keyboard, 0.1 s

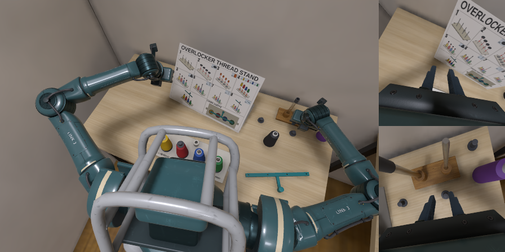R 456 877 423, 14 95 27, 89 0 -46, 33. L -138 692 560, 11 88 45, 97 0 -23, 29. Base. Camera 963, -5 90 44, 100 5 0

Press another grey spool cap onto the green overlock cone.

R> d1 f7 s2
